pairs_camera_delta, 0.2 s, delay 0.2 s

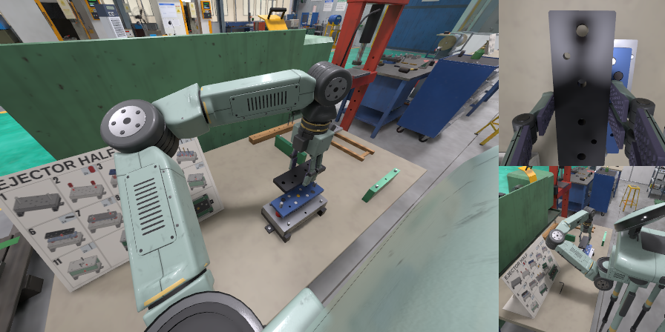R 155 17 497, 1 74 68, 56 56 -61, 56. Base. Camera 504, 0 -74 -67

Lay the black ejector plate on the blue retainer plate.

position x=-7 y=+37 z=-28 rotation rx=-0.2 ry=+0.0 rz=+0.1 grip=-10 | base forward=+0 left=+0 turn_left=+0.0
